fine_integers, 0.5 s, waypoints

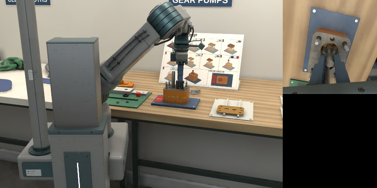R 329 -356 114, 0 1 -100, -100 0 0, 15. Camera -1068 -212 492, 95 2 -31, 2 -100 -1
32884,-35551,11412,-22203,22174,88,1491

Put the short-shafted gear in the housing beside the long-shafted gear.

32937,-35574,10893,-22204,22179,77,14
